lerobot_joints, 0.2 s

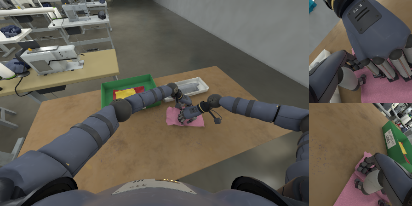R joints 69 58 -100 98 115 -46 -74, 437 -205 14, 0 2 -100, -7 100 2, 23, tips 15 33 122, 21 69 124, 4 71 124, -13 70 122, -27 72 110. L joints 63 -12 -83 42 89 -48 -43, 539 -208 14, 0 -2 -100, -7 100 -2, 19, tips 16 -36 121, 21 -69 124, 4 -71 124, -13 -70 122, -27 -72 109. Torso joints 714. Base. Head 0 52. Camera 124 -1 618, 62 0 -79, 0 -100 0
{"right_j1.pos": 69.2, "right_j2.pos": 58.0, "right_j3.pos": -99.8, "right_j4.pos": 98.1, "right_j5.pos": 115.0, "right_j6.pos": -45.6, "right_j7.pos": -73.9, "right_grip.pos": 23, "right_thumb_x.pos": 15.5, "right_thumb_y.pos": 32.8, "right_thumb_z.pos": 122.0, "right_index_x.pos": 21.2, "right_index_y.pos": 69.3, "right_index_z.pos": 124.2, "right_middle_x.pos": 4.1, "right_middle_y.pos": 71.5, "right_middle_z.pos": 124.2, "right_ring_x.pos": -12.9, "right_ring_y.pos": 69.6, "right_ring_z.pos": 121.8, "right_little_x.pos": -27.1, "right_little_y.pos": 71.8, "right_little_z.pos": 109.6, "left_j1.pos": 63.4, "left_j2.pos": -11.8, "left_j3.pos": -82.5, "left_j4.pos": 41.8, "left_j5.pos": 88.5, "left_j6.pos": -48.1, "left_j7.pos": -43.3, "left_grip.pos": 19, "left_thumb_x.pos": 16.3, "left_thumb_y.pos": -36.2, "left_thumb_z.pos": 121.4, "left_index_x.pos": 21.0, "left_index_y.pos": -68.6, "left_index_z.pos": 124.3, "left_middle_x.pos": 3.9, "left_middle_y.pos": -71.1, "left_middle_z.pos": 124.1, "left_ring_x.pos": -12.9, "left_ring_y.pos": -70.2, "left_ring_z.pos": 121.7, "left_little_x.pos": -27.3, "left_little_y.pos": -72.4, "left_little_z.pos": 109.5, "t1.pos": 714.1, "forward.pos": 0.0, "left.pos": 0.0, "turn_left.pos": 0.0, "pan.pos": -0.1, "tilt.pos": 52.1}

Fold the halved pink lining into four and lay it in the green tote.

{"right_j1.pos": 68.8, "right_j2.pos": 57.9, "right_j3.pos": -99.7, "right_j4.pos": 97.6, "right_j5.pos": 115.4, "right_j6.pos": -45.6, "right_j7.pos": -74.6, "right_grip.pos": 16, "right_thumb_x.pos": 15.5, "right_thumb_y.pos": 35.8, "right_thumb_z.pos": 122.0, "right_index_x.pos": 21.2, "right_index_y.pos": 65.7, "right_index_z.pos": 124.4, "right_middle_x.pos": 4.1, "right_middle_y.pos": 68.5, "right_middle_z.pos": 124.2, "right_ring_x.pos": -12.9, "right_ring_y.pos": 66.6, "right_ring_z.pos": 121.8, "right_little_x.pos": -27.1, "right_little_y.pos": 68.8, "right_little_z.pos": 109.6, "left_j1.pos": 63.1, "left_j2.pos": -12.1, "left_j3.pos": -82.5, "left_j4.pos": 40.9, "left_j5.pos": 88.6, "left_j6.pos": -48.1, "left_j7.pos": -43.9, "left_grip.pos": 18, "left_thumb_x.pos": 15.3, "left_thumb_y.pos": -34.2, "left_thumb_z.pos": 122.3, "left_index_x.pos": 21.0, "left_index_y.pos": -66.6, "left_index_z.pos": 124.3, "left_middle_x.pos": 3.9, "left_middle_y.pos": -68.9, "left_middle_z.pos": 123.8, "left_ring_x.pos": -12.9, "left_ring_y.pos": -66.2, "left_ring_z.pos": 121.7, "left_little_x.pos": -27.3, "left_little_y.pos": -68.4, "left_little_z.pos": 109.5, "t1.pos": 713.8, "forward.pos": 0.0, "left.pos": 0.0, "turn_left.pos": 0.0, "pan.pos": -0.2, "tilt.pos": 52.1}
